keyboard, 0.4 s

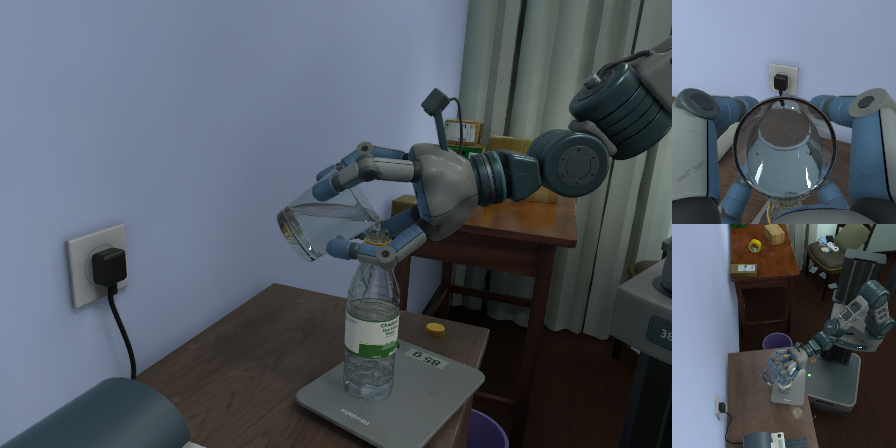R 6 154 585, -96 27 4, 22 68 70, 71, tips 0 -45 157, 46 0 157, 0 45 157, -45 0 157. Camera 404, 1 28 96, 100 -4 0

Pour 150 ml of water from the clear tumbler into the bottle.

> r2 j3 x15
